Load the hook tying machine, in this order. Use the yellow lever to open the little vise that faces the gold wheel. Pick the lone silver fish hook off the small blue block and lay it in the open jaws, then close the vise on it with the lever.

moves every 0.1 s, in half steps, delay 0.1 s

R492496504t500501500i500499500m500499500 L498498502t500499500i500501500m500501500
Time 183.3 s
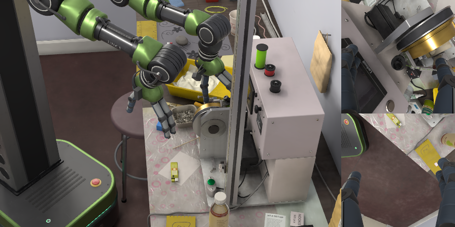C542 R481761533500600500576500435126t500425646i512574647m488574647e422673559 L536781579536588469433548557126t500575645i512426647m488426647e461718643

R498506506498500496500t500509500i500491500m500491500 L488492506496494498500t500491500i500509500m500509500
R508524508498500490500t500512500i500488500m500488500e488544512 L472484515488486498500t500488500i500512500m500512500
R516542516496498482500t500511500i500489500m500489500e475596523 L451478527480476498500t500489500i500511500m500511500
R523554525493496474500t500510499i500490499m500490499 L433476540476470499500t500489500i500511500m500511500
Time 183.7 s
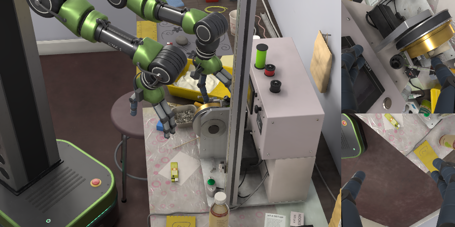C542 R483763534503600499576498435111t500435646i512563647m488563647e422675559 L534779580539586468431550552112t500565646i512436647m488436647e459721645

R521560538491496468500t500511500i500489500m500489500 L423488550474468499500t500489500i500511500m500511500
R519560550489494464500t500511500i500489500m500489500 L421506558476466501500t500489500i500511500m500511500
R511556562489494460500t500512500i500488500m500488500 L431516560476466501500t500489500i500511500m500511500
R502552574489492458500t500511500i500489500m500489500 L447518555474464499500t500489500i500511500m500511500
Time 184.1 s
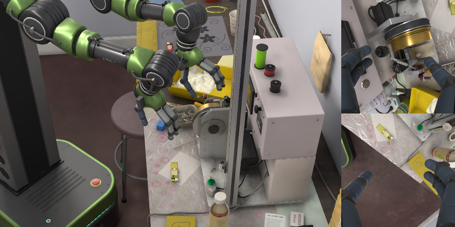C542 R488774540520598495576481438086t500448646i512551647m488551647e413700567 L522778589546581463423557530087t500553646i512449647m488449647e445733657

R484552588491492462500t500511500i500489500m500489500 L461512549472464497500t500489500i500511500m500511500
R470552595493490466500t500511500i500488500m500488500 L471506545470464495500t500489500i500511500m500511500
R458554595497490474500t500512500i500488500m500488500 L477502539470466493500t500489500i500512500m500512500
R450560591500490480500t500512500i500488500m500488500 L479502537470466493500t500488500i500512500m500512500
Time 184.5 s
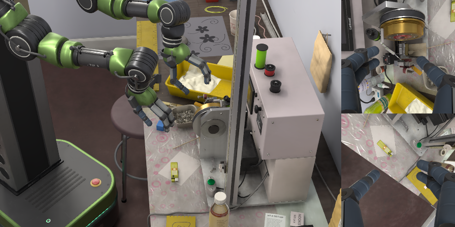C542 R485783555541591492573462443059t500461646i512537647m488537647e397722579 L515780597555574461421561503060t500539646i512462647m488462647e432740669

R446564583500492488500t500512500i500488500m500488500 L479508533470466495500t500488500i500512500m500512500
R444572575502492496500t500513500i500487500m500487500 L475518533470466499500t500487500i500513500m500513500
R446574571502494498500t500513500i500487500m500487500 L469530531468468501500t500494499i500505499m500505499
R446578569502494498500t500505499i500496499m500496499 L463540531468468503500t500483494i500513496m500513496
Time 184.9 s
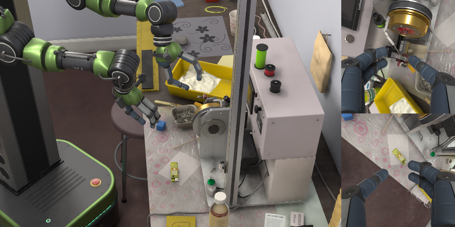C542 R477794569547588494573458447029t500476646i512523647m488523647e382733587 L512782603565565461425561476032t500525646i512476647m488476647e421742678

R450580573500494494500t500515494i500488496m500488496 L463544529468466503500t500495499i500503499m500503499
R454580575498492490500t500504499i500496499m500496499 L467540529468466503500t500488496i500509498m500509498
R462578581496492482500t500513495i500489497m500489497 L473536531468466501500t500505503i500497502m500497502
R472572585495492474500t500497503i500501502m500501502 L481532532470466499500i500498501m500498501
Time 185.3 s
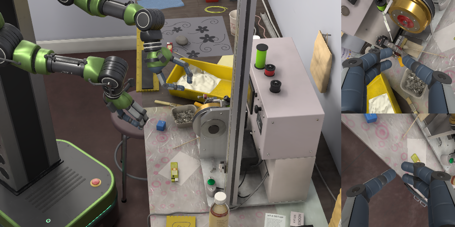C542 R469808581551586496574455450009t500487643i512514645m488514645e371737593 L506789607572559463431553451013t500514643i512484645m488484645e410743686

R484558584493492466500t500504499i500497499m500497499 L487530536470464497500i500496502
R498540578493492462500t500511496i500491497m500491497 L491528540472464497500
R510520570493494460500t500496502i500503501m500503501 L493532546474464495500
R519504562495494460500 L497532550476464493500t500501500
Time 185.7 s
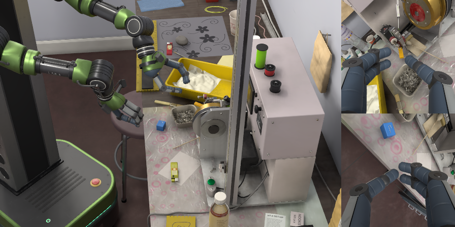C542 R467818595566575495565439455000t500495641i512507644m488507644e360741598 L505794614580552470444543429023t500520646i512480647m488481646e402742692

R519496548495496468500i500507503m500507503 L497528542482470494500
L499516526
R504496510500498492500 L498506510496492498500
hold
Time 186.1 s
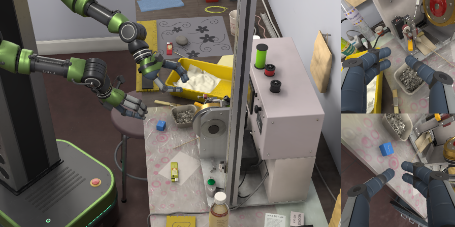C542 R470817603578563495555428458012t500485646i512514646m488514646e355742600 L504798620585548478458537417024t500521646i512480647m488480646e397741695

R498500500
hold
hold
L498496500
R498496500e496512500 Le498510502
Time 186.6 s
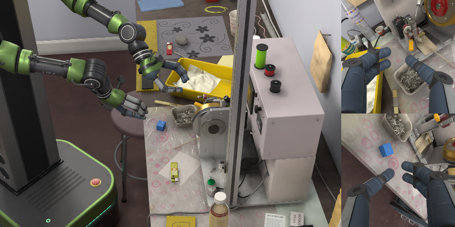C542 R470817603578562496555428458012t500485646i512514647m488514647e354742600 L504798620585547478458537417024t500521646i512480647m488480646e397741696

Re494518500 Le496516502
Re492526500 Le494524504
Re492528500 Le494526504
Re490534500 Le494530504
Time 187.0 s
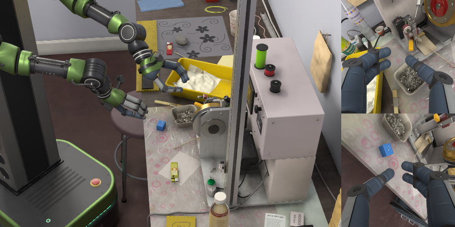C542 R470817603578562496555428458012t500485646i512514647m488514647e354744600 L505798620585547478458537417024t500521646i512480647m488480646e396743696

Re490538500 Le494536504
Re490542500 L498496500e494540504
Re490546500 Le494544504
Re492550500 Le494546504
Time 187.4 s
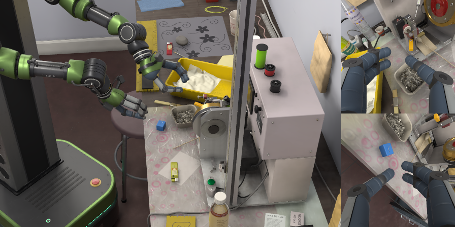C542 R470817603578562496555428458012t500485646i512514647m488514647e352750600 L504798620585547478458537417024t500521646i512480647m488480646e395749697

Re492552500 Le494550504
Re492554500 Le496552504
Re494554500 Le496552502
Re496554500 Le498552502
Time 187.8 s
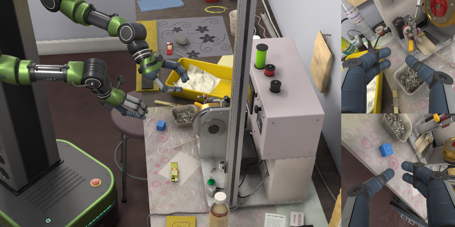C542 R470817603578562496555428458012t500485646i512514647m488514647e351759600 L504798620585547478458537417024t500521646i512480647m488480646e394757697

Re498552500 Le498552500
Re498552500 Le500552500
Re500552500 Le500552500
Re502552500 Le502552498
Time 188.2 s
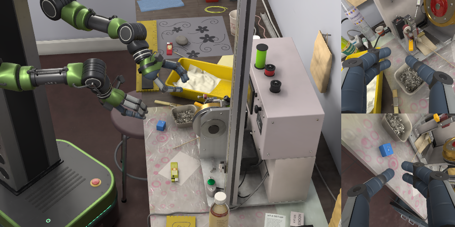C542 R470817603578563496555428458012t500485646i512514647m488514647e350768600 L504798620585547478458537417024t500521646i512480647m488480646e394766698

Re502552500 Le502552498
Re504552500 Le504552496
Re504552500 Le506554496
Re506552500 L498500502e506554494
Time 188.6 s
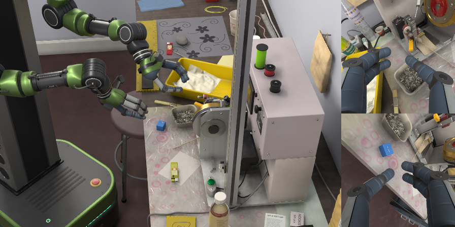C542 R470817603578562496555428458012t500485646i512514647m488514647e350777600 L504798620585547478458537417024t500521646i512480647m488480646e395775697

Re508548500 Le508552494
R498500502e508542500 Le508544494
Re506532500 Le508536494
Re506526500 Le506528496
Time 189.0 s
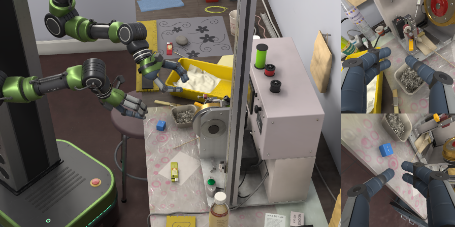C542 R470817603578562496555428458012t500485646i512514647m488514647e351785600 L504798620585547478458537417024t500521646i512480647m488480646e396784696

R498500500 L498500500
Re504514500 Le504516498
hold
hold
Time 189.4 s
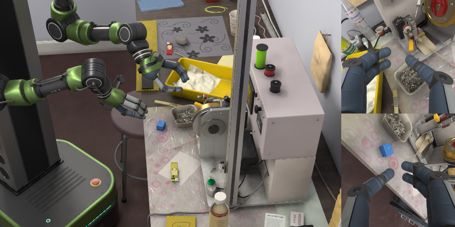C542 R470817603578562496555428458012t500485646i512514647m488514647e352789600 L504798620585547478458537417024t500521646i512480647m488480646e396787696

hold
hold
L516498492498500498500
L534496485
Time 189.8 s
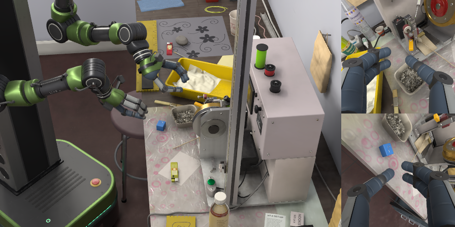C542 R470817603578562496555428458012t500485646i512514647m488514647e352790600 L504798620585547478458537417024t500521646i512480647m488480646e397788696

L553498477498500496500
L561504475
L555518477
L544530481500502502500
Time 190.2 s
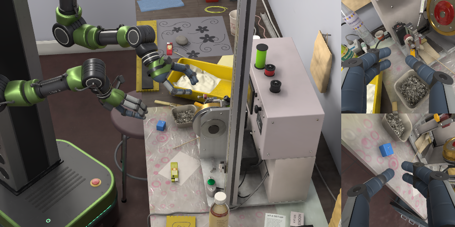C542 R470817603578562496555428458012t500485646i512514647m488514647e352790600 L514799617586545478459537417024t500521646i512480647m488480646e403790691

L524540487502502502500
L510542494502502502500
L500542498
L496538502
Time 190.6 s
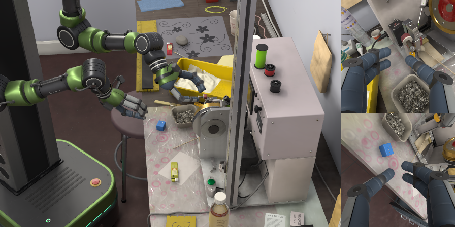C542 R470817603578562496555428458012t500485646i512514647m488514647e352790600 L518805614586547477458537417024t500521646i512480647m488480646e407790688

L496536502
L498536502
L500530498
L502524498
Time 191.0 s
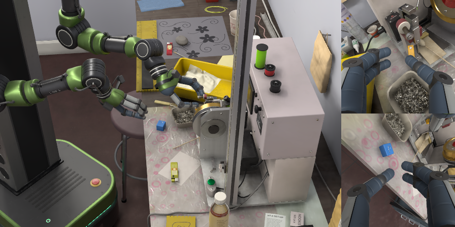C542 R470817603578562496555428458012t500485646i512514647m488514647e352790600 L518812615585547477458537418024t500521646i512480647m488480646e406790688

L502514498
hold
hold
R500500500
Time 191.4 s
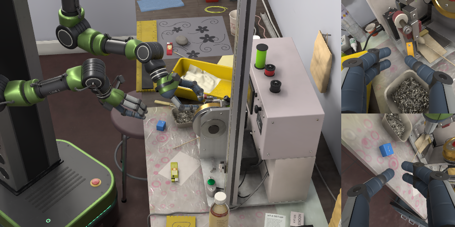C542 R470817603578562496555428458012t500485646i512514647m488514647e352790600 L518814614585547477457537418023t500520645i512480647m488480646e406790688

Lt500502501
R502500502 L498500502t500503501
R516506514500502500500 L484490510
R535512527 L470478521
R553518543500504500500 L463460537
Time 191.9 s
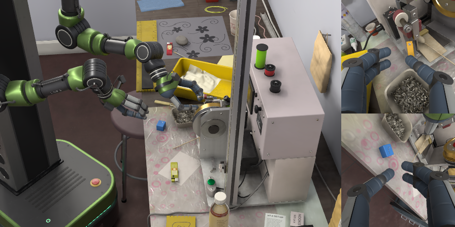C542 R472818604578562496555428457012t500485646i512514647m488514647e353790600 L517813615585547477457537418024t500522646i512480647m488480646e406790689

R559522551500504500500 L465448553t500499500
R561522557500504500500 L480448567
R557520555500504500500 L492452572
R547516551 L504460568
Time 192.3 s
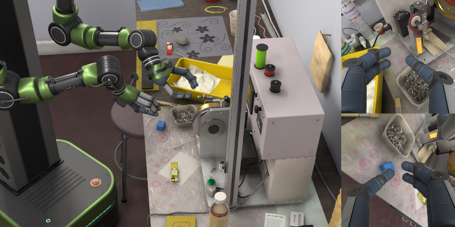C542 R482822612578563494554428456012t500485646i512514647m488514647e362788601 L512805624585547477457537418024t500521646i512480647m488480646e399789692

R537510543500502498500 L507468558
R521506528 L507478538
hold
hold
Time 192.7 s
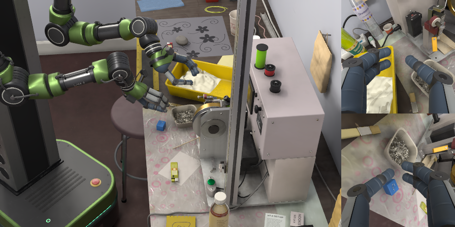C542 R488824619578562492553428456012t500485646i512514647m488514647e369786604 L513801633585547477457537418024t500521646i512480647m488480646e395788691

R498498500
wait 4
R496498500 L496498500
hold
hold
hold
R500498486
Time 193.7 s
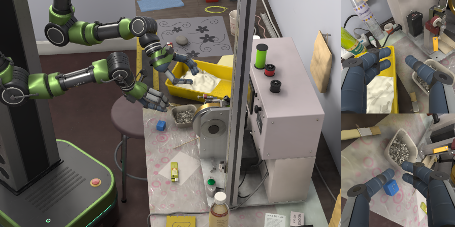C542 R488824619578562493553428456012t500485646i512514647m488514647e369786604 L513800633585547477458537418024t500521646i512480647m488480646e395788691

R501498472
R503502460
R501508458 L498498500
R499514466
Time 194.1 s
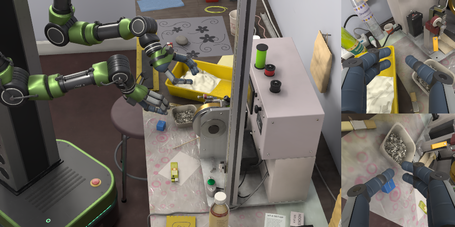C542 R488824615578562493553428456012t500485646i512514647m488514647e369786603 L513800633585547477457537418024t500521646i512480647m488480646e395788691

R497516476
R496514488
R496510496
R498506500
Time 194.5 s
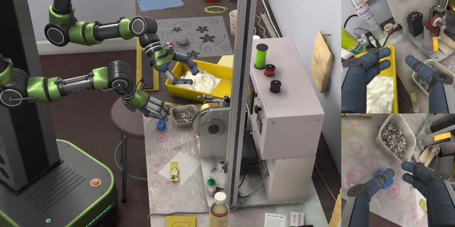C542 R488827611578562493553428456012t500485646i512514647m488514647e368786602 L513800633585547477458537418024t500521646i512480647m488480646e395788691

R498504500
hold
hold
hold
hold
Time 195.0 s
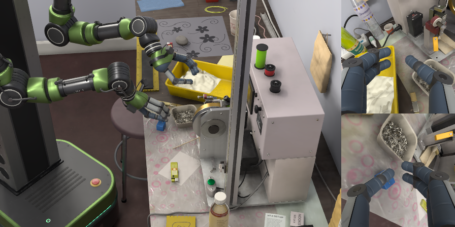C542 R488828611578562493553428455012t500485645i512514647m488514647e368786602 L513800633585547477458537418024t500521646i512480647m488480646e395788691

R498500500t500499500
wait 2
R498500500
hold
R498498500t500498500
R498492500
R498488500t500495500i500503500m500503500
hold
R498494500500500500500t500499500
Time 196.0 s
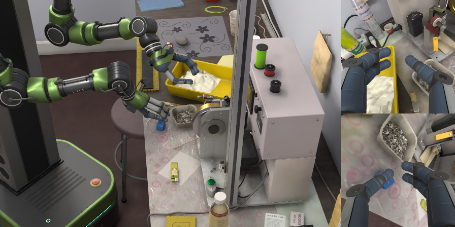C542 R488827611578562493553428456014t500483645i512515647m488515647e368786602 L513800633585547477458537418024t500521646i512480647m488480646e395788691

Ri500501500m500501500
R498498500
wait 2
Rt500498500i500503500m500503500
hold
Ri500502500m500502500
Rt500499500
